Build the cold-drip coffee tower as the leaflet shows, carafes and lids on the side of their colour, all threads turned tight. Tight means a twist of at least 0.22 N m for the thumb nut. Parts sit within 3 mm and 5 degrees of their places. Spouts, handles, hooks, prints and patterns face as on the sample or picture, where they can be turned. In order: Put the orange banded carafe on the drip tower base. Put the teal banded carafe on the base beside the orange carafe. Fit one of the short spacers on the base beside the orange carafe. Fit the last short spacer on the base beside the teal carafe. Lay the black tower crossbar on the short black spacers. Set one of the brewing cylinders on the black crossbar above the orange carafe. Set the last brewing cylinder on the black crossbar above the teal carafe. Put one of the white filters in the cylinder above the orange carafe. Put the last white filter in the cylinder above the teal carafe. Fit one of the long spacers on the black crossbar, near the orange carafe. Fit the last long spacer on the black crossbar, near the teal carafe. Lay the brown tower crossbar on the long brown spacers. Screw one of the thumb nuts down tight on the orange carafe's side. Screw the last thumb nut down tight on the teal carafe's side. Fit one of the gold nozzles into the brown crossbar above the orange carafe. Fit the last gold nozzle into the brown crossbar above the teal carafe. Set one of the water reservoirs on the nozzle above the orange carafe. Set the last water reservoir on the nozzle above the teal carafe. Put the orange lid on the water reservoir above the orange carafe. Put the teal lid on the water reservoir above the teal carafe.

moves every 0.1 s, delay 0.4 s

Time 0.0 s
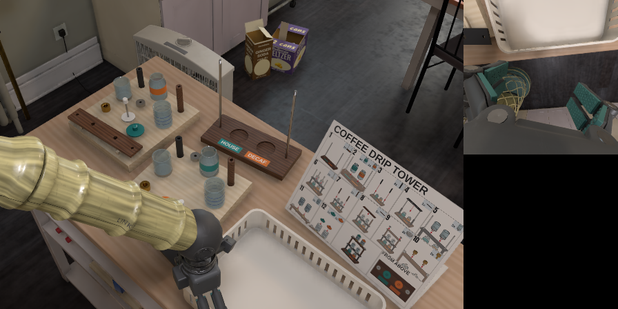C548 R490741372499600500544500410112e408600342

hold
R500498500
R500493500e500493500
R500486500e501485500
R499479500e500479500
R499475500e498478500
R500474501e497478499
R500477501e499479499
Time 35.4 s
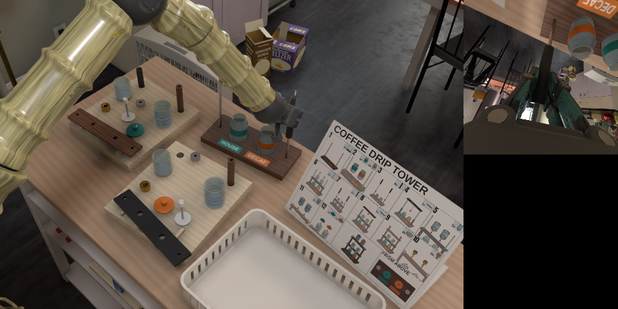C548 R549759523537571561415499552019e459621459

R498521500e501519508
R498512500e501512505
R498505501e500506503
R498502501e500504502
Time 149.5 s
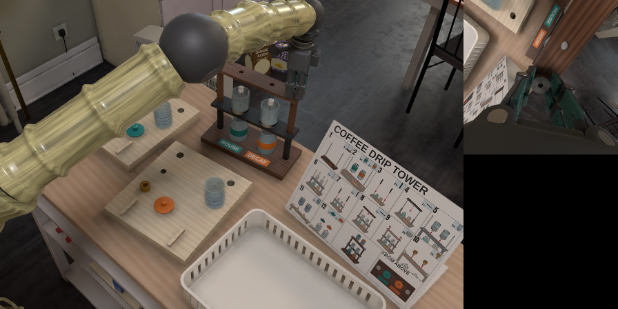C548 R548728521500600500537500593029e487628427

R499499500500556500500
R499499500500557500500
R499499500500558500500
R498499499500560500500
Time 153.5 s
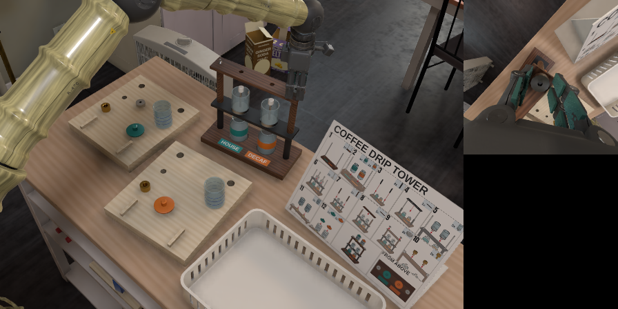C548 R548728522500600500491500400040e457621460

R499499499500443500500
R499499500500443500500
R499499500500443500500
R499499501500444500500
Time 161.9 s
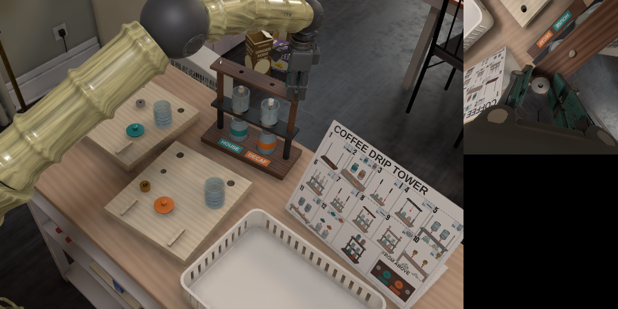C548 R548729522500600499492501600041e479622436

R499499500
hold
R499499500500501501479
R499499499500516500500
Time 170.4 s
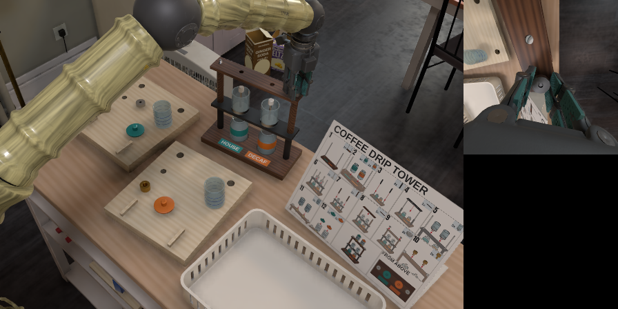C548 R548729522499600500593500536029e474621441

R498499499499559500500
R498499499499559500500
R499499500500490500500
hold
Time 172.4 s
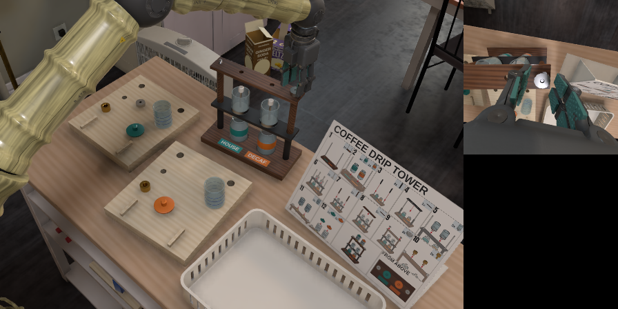C548 R547723522500600501566501425050e462617452

R442497527500473500500
R442500527500470500500
R441503528500470500500
R441507528500470501500
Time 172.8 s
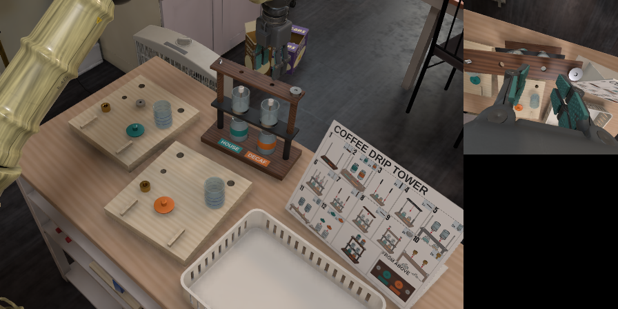C548 R526716531500600500577500436053e450607454

R443512527500470501500
R444517526500470500500e485503513
R445521526500470500500e485507516
R446525526500470500500
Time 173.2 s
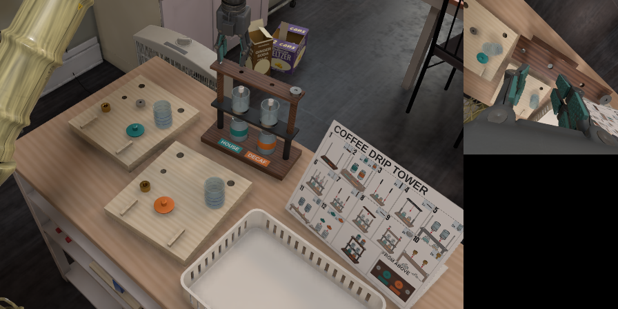C548 R501716543501600500597499474053e440601456

R448529525500470500500
R451533523500470501500
R452537522500470501500
R454540522501470500500
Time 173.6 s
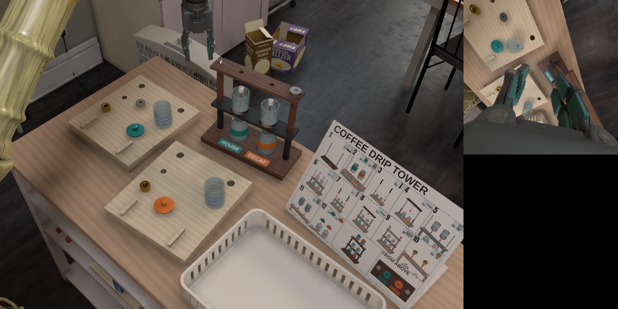C548 R476723554501600500598499520053e434602461

R455542521501470500500
R459544520500474500500
R463548518500479500500
R467552515501485500500
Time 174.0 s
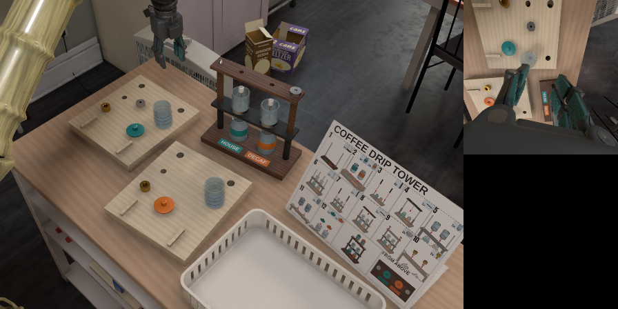C548 R454738564500600499579500561053e430610470

R472553513501491500500
R480550509501496500500
R487544506
R494534503
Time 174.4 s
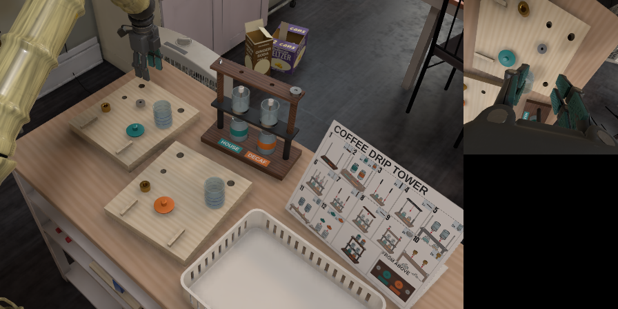C548 R436757573501600499549500587052e427624480

R498524501
R500513500500500500500
R500506500
hold
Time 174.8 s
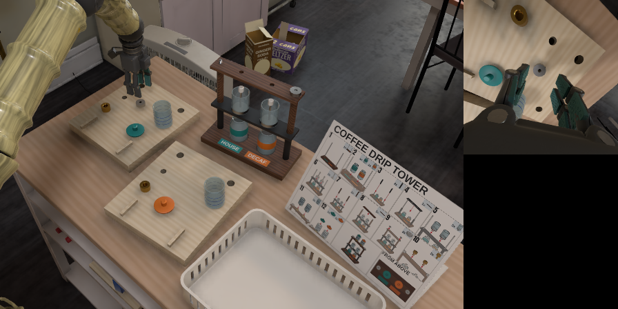C548 R426779577501600500540500591053e422640489

hold
hold
hold
hold
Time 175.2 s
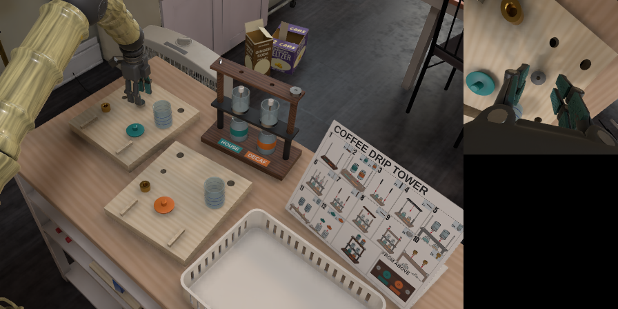C548 R425786578501600500540500591053e422645491

R500500499
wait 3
R500504499
R500508498
R500514497500499500500
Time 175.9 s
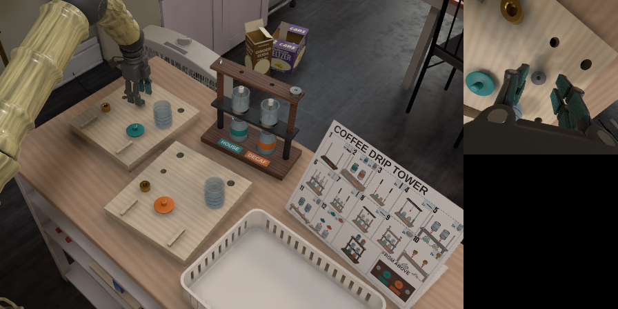C548 R426787577501600500541500591053e422645491

R499517498
R499513499
R500506500500500500468
hold
hold
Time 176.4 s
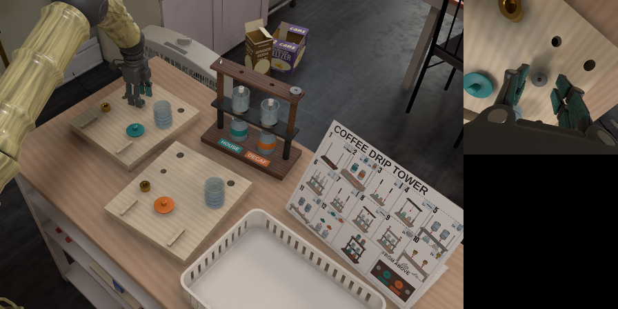C548 R426790577501600500540500592052e422648492

hold
hold
R499499500
R499499500500500500490
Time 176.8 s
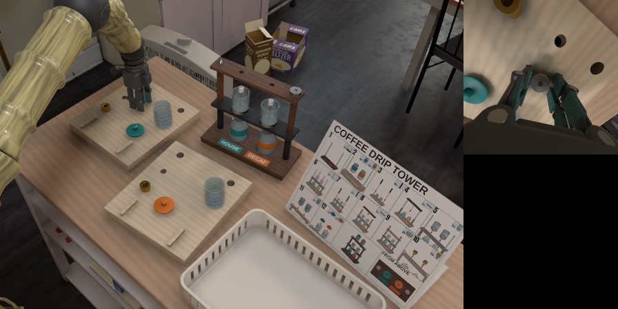C548 R426794576500600499540500592028e422651492

R499497500
R500493500
R501483500
R502472499
R505457498
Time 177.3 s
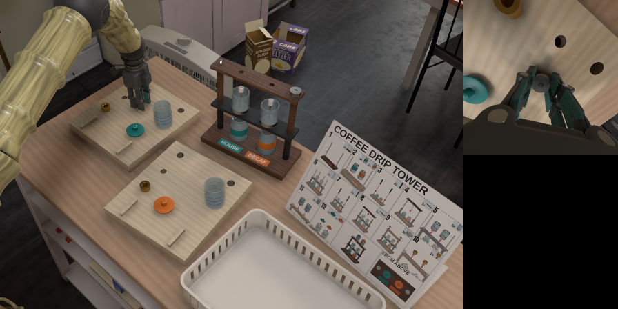C548 R426794576500600500540500592027e422650492

R509448496500499500500
R517442494500494500500
R524443491499486500500
R530447490499477500500
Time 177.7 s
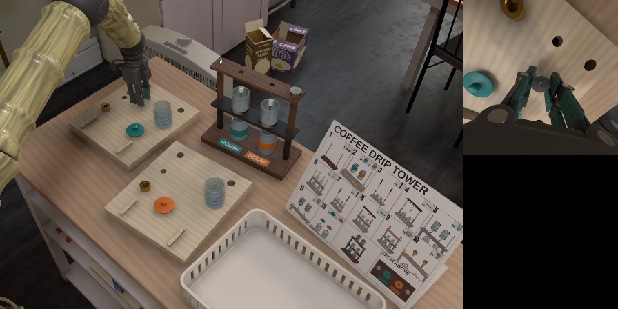C548 R426787576501600500540500592027e423645491

R536451488499470500500
R540456487499467500500
R543459486500467500500
R546463485500467500500
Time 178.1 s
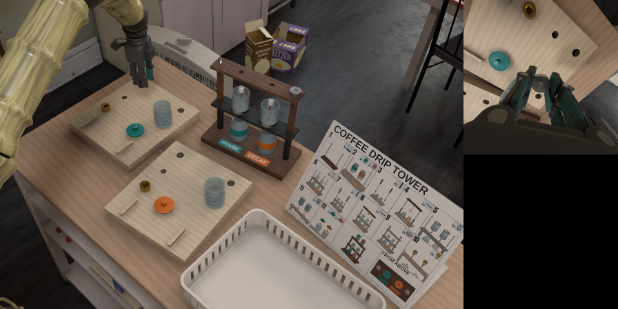C548 R433763574501600500530500595027e428628482

R548467484499466500500
R549469484499466500500
R550470484500467500500
R549471484500469500500
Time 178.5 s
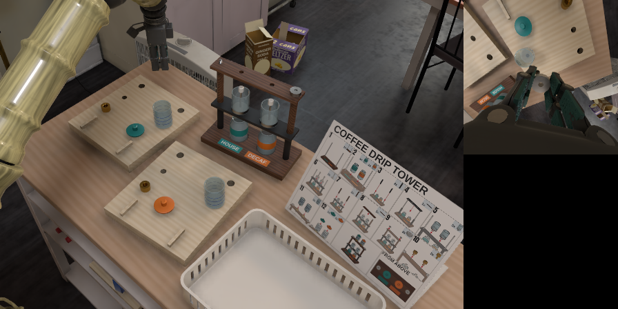C548 R450743569501600500483500599027e445620468

R547471484500472500500
R543477485500480499500
R537485488500488499500
R525497492499494500500
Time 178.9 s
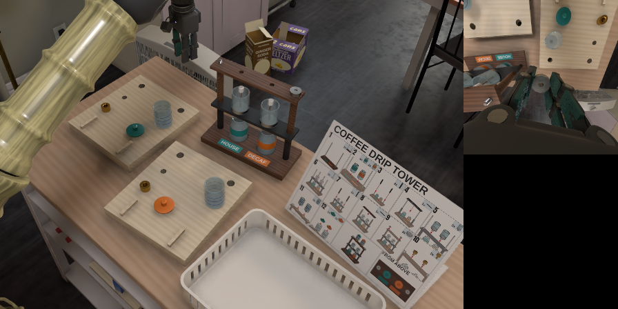C548 R472729562500600500437500578027e461619454

R514507496
R506511498
R501508499
R499503500
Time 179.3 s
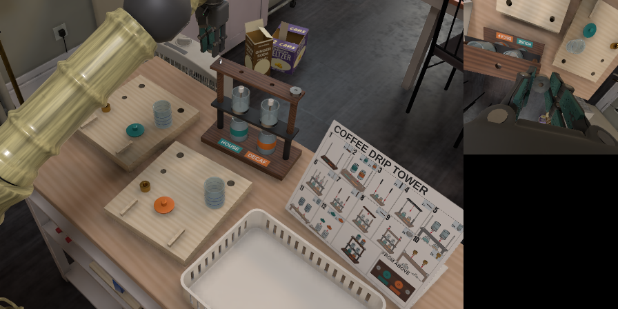C548 R491719556500600500416500554027e472621444

R498501500
hold
R499500500
hold
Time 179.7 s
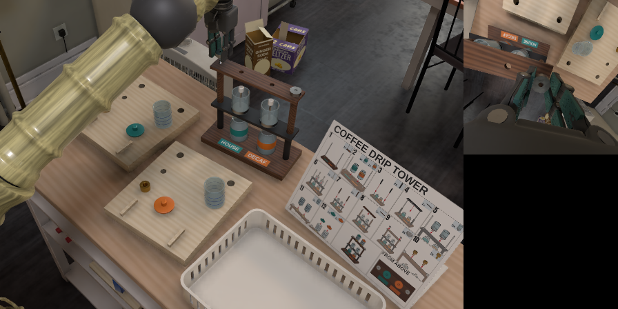C548 R495723555500600499415500553027e473623444

hold
hold
hold
R498499500
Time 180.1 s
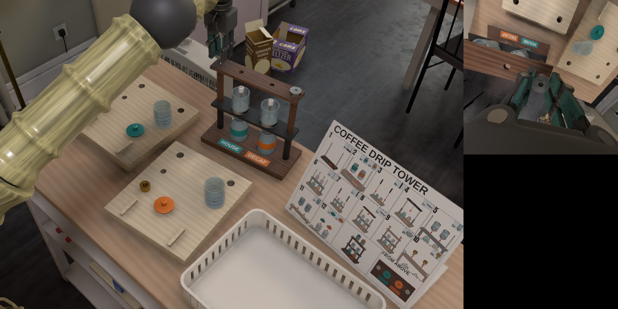C548 R495724555500600499415500553027e473624444

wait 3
R499500500
R499503500
R499505500
R500505501
R500504501
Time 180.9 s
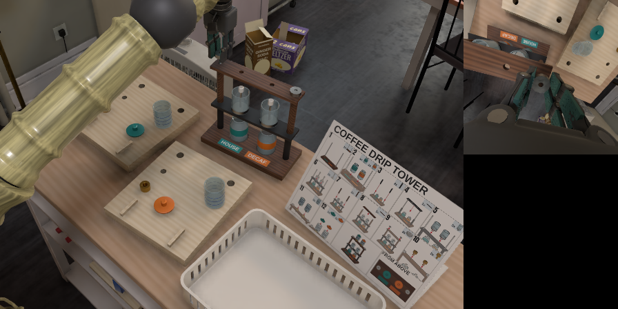C548 R495724555500600499415500553027e473623444

R499504500
R499505499
R499505500
R499504500
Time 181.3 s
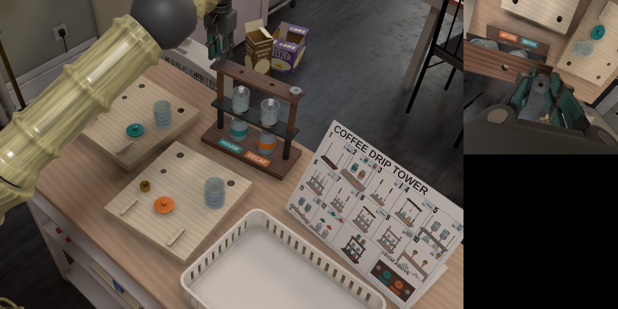C548 R495725555500600499415500553027e473624445

hold
hold
R499499500500524499500
R499499500500548500500
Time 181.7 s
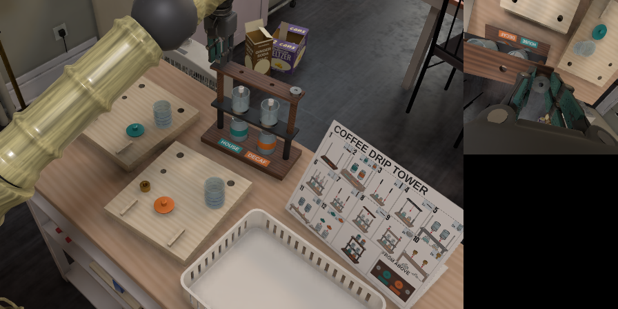C548 R495728555500600499415500553027e474625446

R499500500500556500500
R498500500500556499500
R499500500500557500500
R499500500500557500500
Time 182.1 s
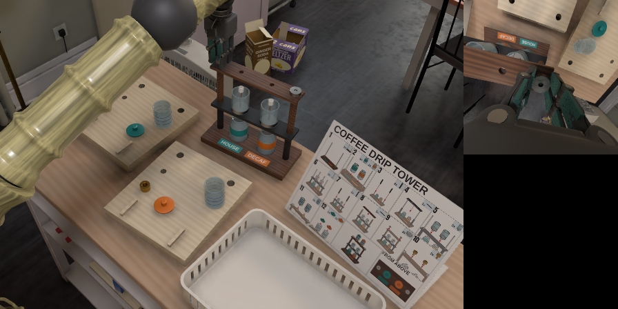C548 R495728555500600499423500564027e472624446

R499500500500557500500
R499500500500557500500
R499500500500557500500
R499500500500557500500
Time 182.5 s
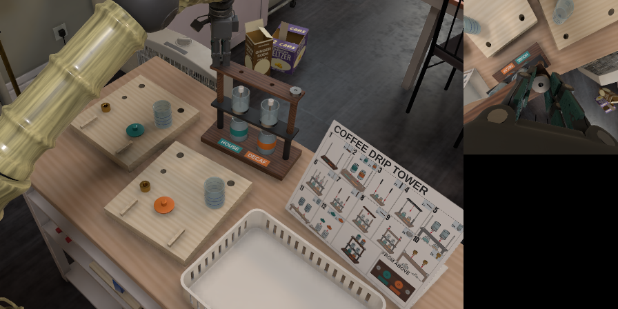C548 R495728555500600500498500600027e464619451

R499500500500557500500
R499500500500556500500
R499499500500557500500
R499499500500557500500
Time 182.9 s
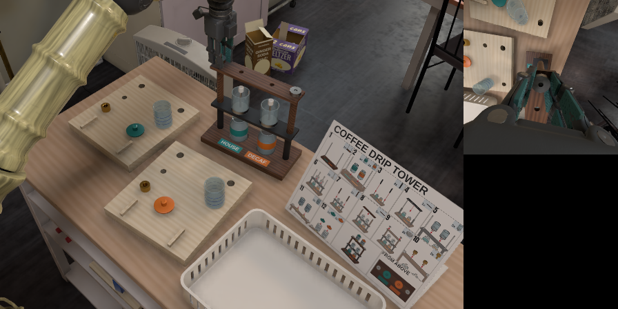C548 R495728554500600500574500567027e454614457

R499499500500557500500
R499499500500556500500
R499499500500556500500
R499499500500557500500
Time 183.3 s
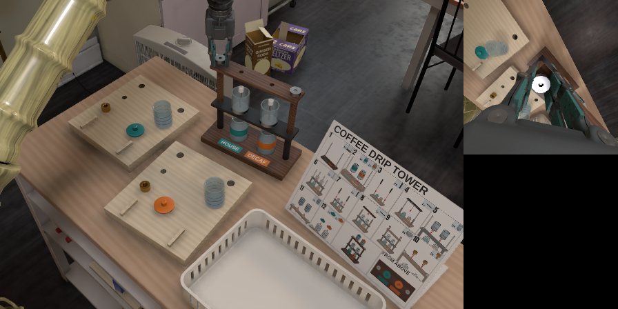C548 R495728555500600500599500487027e443612464

R499499500500557500500
R499499500500557500500
R499499500500556500500
R499499500501556500500
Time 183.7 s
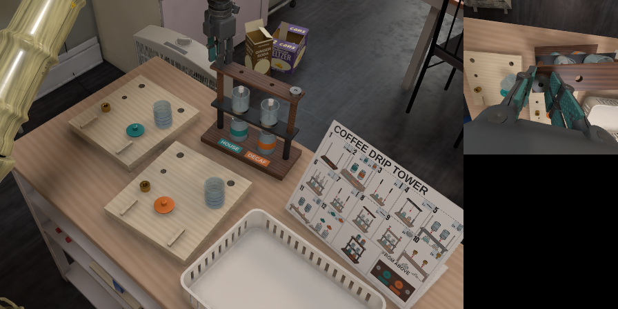C548 R495728555500600500555500416027e431612471

R499499499501556500500
R499499499500557500500
R499499500500557499500
R499499500500556499500
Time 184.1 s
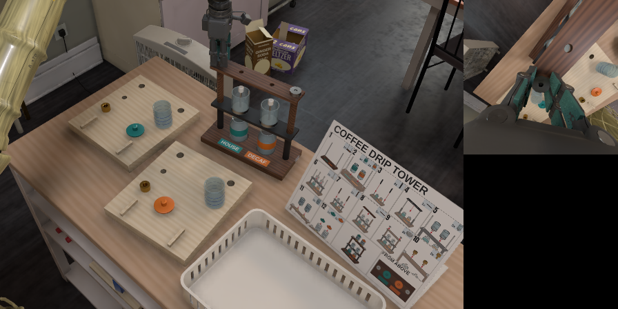C548 R495728555500600500472499404027e420616478

R499499500500556500500
R499499499500557499500
R499499499500556499500
R499499500500553499500
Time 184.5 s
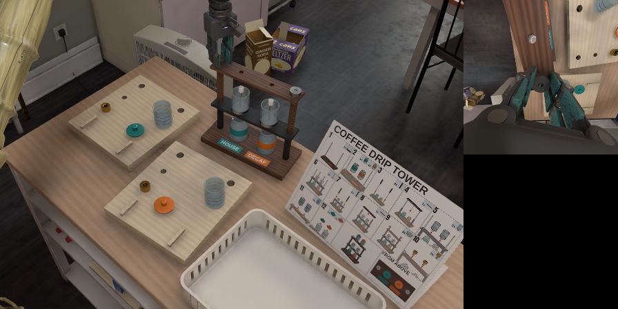C548 R495728555500600500409499459027e411621484

R499499500500534499500
hold
hold
hold
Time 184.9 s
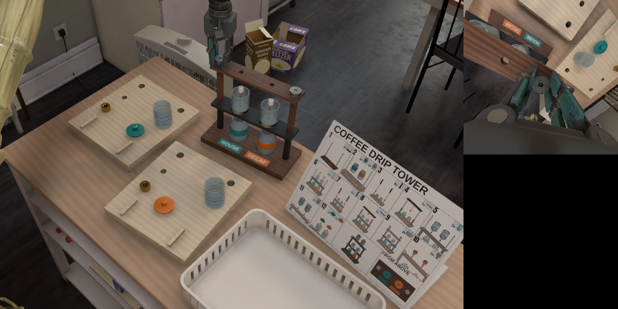C548 R495729555499600500409500541027e404627489

R499499500500477500513e503495497
R499499500500453500500
R499498500500444499500
R500498499500444499500
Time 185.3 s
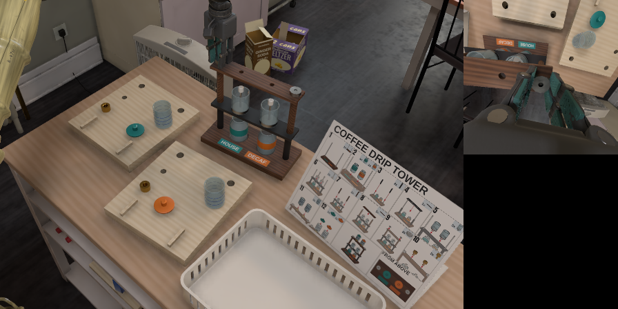C548 R495729555500600500425500567027e402630490

R500499499500445500500
R500499500500445500500e517487489
R500500499499443500500
R499500500499442500500
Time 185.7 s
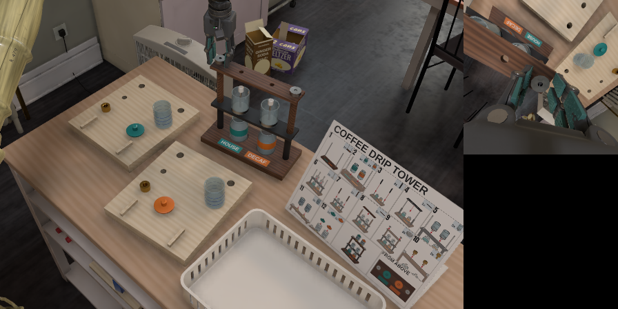C548 R494728555500600500402500517040e406625487

R499499500500443500500
R500499499500443500500
R500499499500441500500
R499500500500441500500
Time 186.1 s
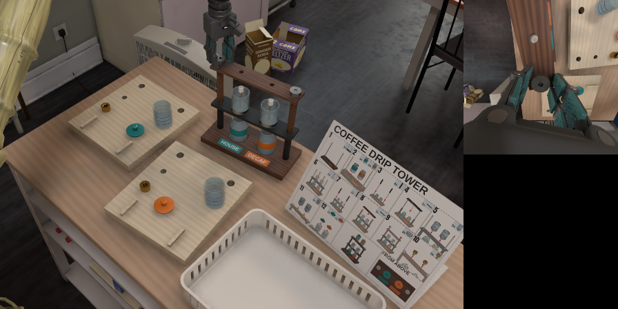C548 R494728555500600500422500437040e413619482

R499499500499442500500
R500499500499442500500
R500500500500443500500
R500500500500442501500
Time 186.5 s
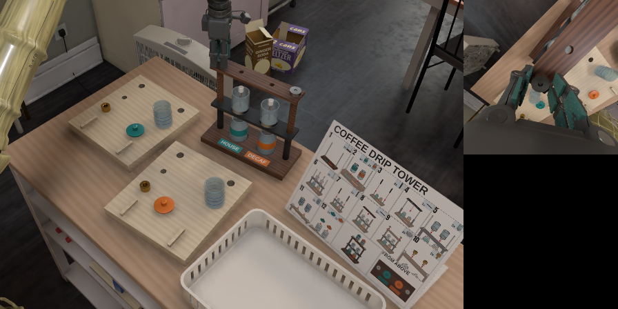C548 R495728555500600500499500400040e424614475

R500499499500442500500
R500499500500442500500e524501484
R499500500500442500500
R499500500500442500500
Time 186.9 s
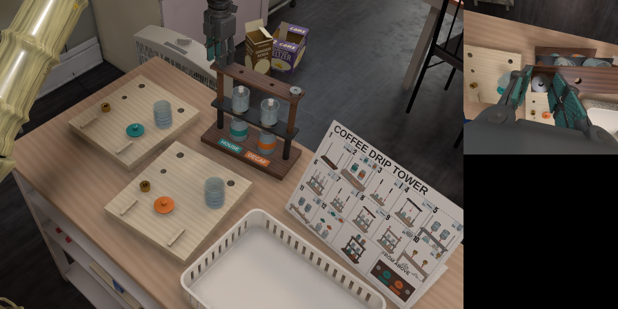C548 R495728555501600500576499435040e436612468

R499500500500441500500
R500500500500441500500
R500500500500442500500
R499500500500442500500
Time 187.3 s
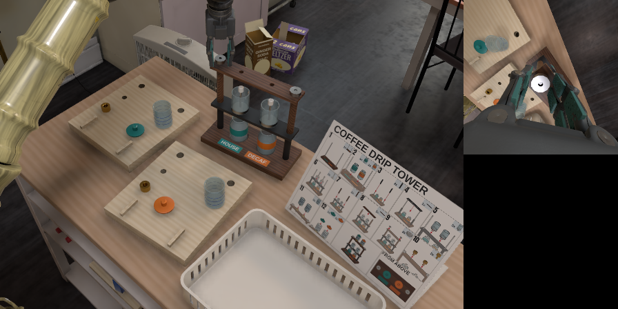C548 R495728555500600500598500518040e447612461

R498500500500442500500
R499499500499442500500
R500499500500442500500
R499500500500444500500
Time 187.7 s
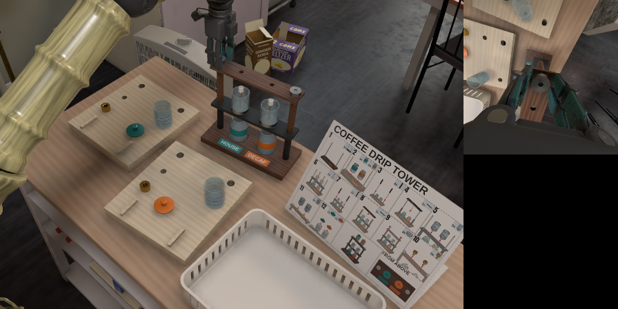C548 R495728555500600500548500587040e458616454

R499500500500445500500
R499500500500444500500
R499500500500457500500
R499500500500479500500
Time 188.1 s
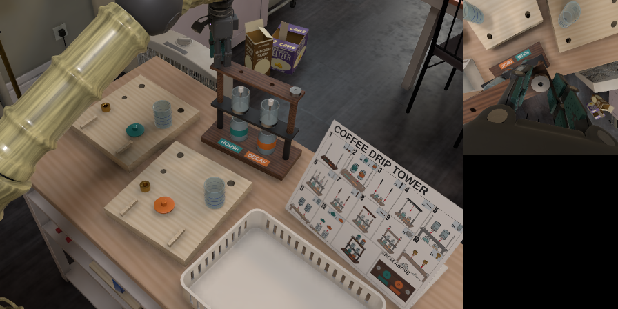C548 R495728555500600499463501593040e468621449

hold
hold
R498499500500524500479
R499499500500547500500
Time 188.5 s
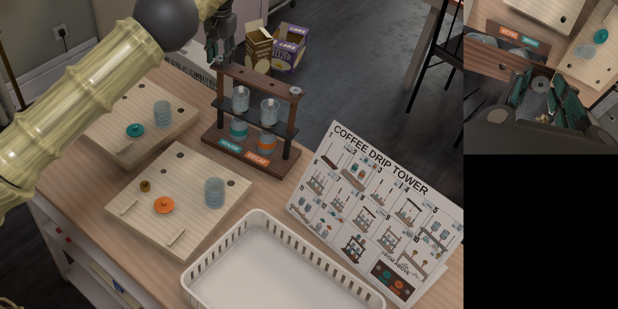C548 R495729555500600500409501542040e475626445

R499499500500556500500
R499499500500556500500
R499499500500557500500
R499499500500558500500
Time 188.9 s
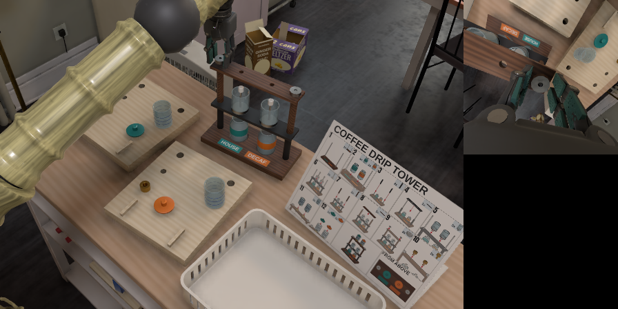C548 R495729555500600500413500549040e474626446

R499499500500558500500
R499499500500558500500
R499499499500558500500
R499499499500559500500
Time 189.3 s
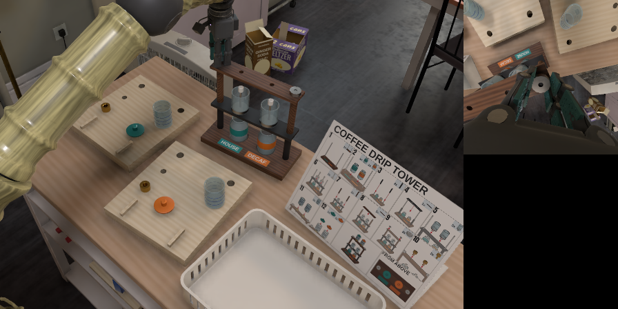C548 R495729555500600500479500598027e466620450

R499499499500558500500
R499499500500559500500
R499499500500559500500
R499499500500558500500
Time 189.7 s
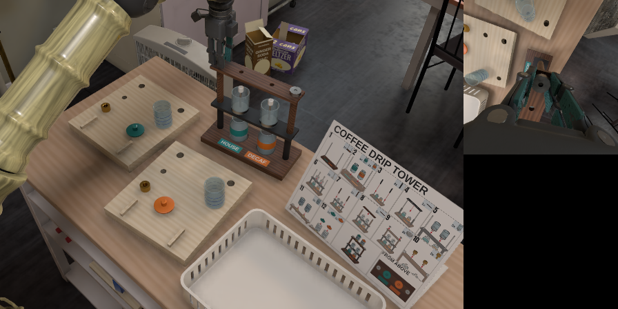C548 R495729555500600500563500578027e456615456

R499499499500559500500
R499499499500559500500
R499499499500557500500
R499499499500558500500
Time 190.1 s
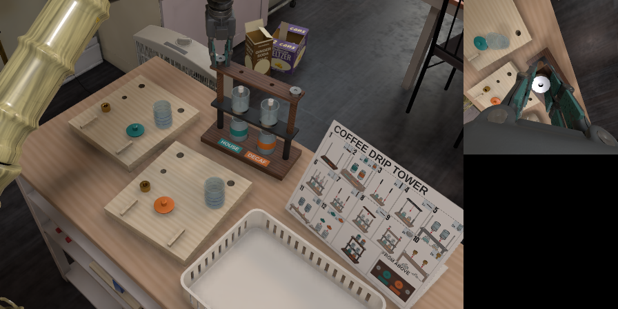C548 R495729555500600500600500501027e444612463

R499499500500558500500
R499499500500558500500
R499499500500558500500
R499499499500559500500
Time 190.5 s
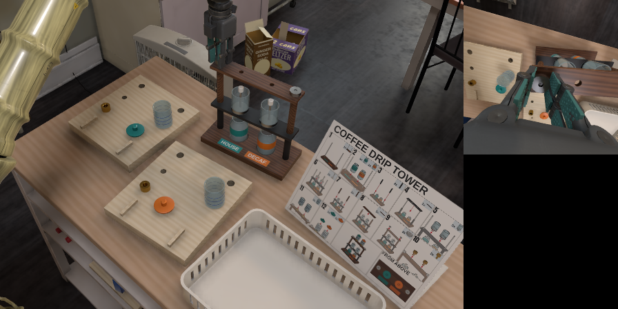C548 R495729555500600500564500423027e432612470

R499499499500559500500
R499499500500558500500
R499499500500557499500
R499499500500556499500
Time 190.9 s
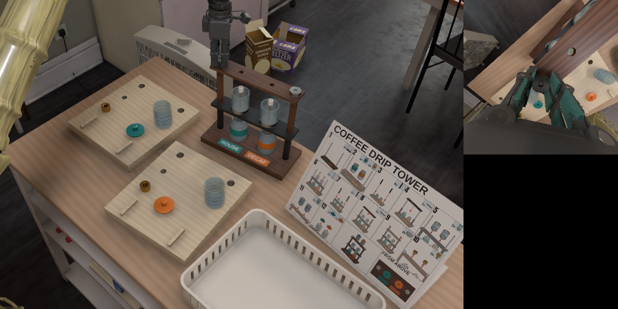C548 R495729555500600500482500402027e421616477

R499499500500556500500
R500499500500556500500
R500499499500556500500
R500499500500555500500
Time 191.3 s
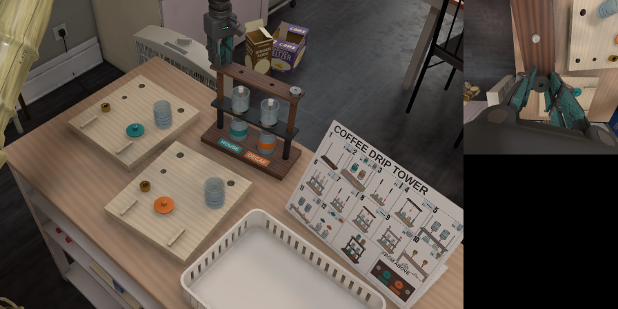C548 R494729555499600500413499452027e412621484

R499499500500543500500
R499499500500520500500
hold
hold
